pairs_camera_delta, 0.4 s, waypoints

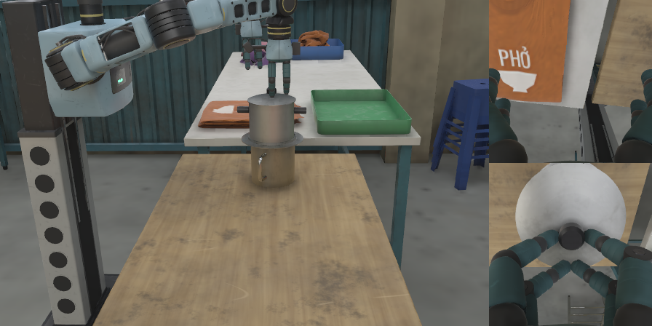R 91 -191 1343, 2 93 37, 6 -37 93, 24, tips 18 -19 131, 19 21 131, -19 8 126, -19 -7 126. L 25 -322 1651, 5 93 37, 5 37 -93, 112, tips 19 79 123, 19 -79 124, -19 -78 124, -19 78 124. Base. Camera 557, -3 -93 -36

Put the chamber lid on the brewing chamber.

R: position x=-3 y=-21 z=-15 rotation rx=+0.0 ry=+0.0 rz=-0.1 grip=+18 thumb thumb_x=+0 thumb_y=-10 thumb_z=+0 index index_x=+0 index_y=+9 index_z=+0 middle middle_x=+0 middle_y=+20 middle_z=+5 ring ring_x=+0 ring_y=-20 ring_z=+5 | L: position x=+0 y=+0 z=+0 thumb thumb_x=+0 thumb_y=+0 thumb_z=+0 index index_x=+0 index_y=-1 index_z=+0 middle middle_x=+0 middle_y=+0 middle_z=+0 ring ring_x=+0 ring_y=+0 ring_z=+0
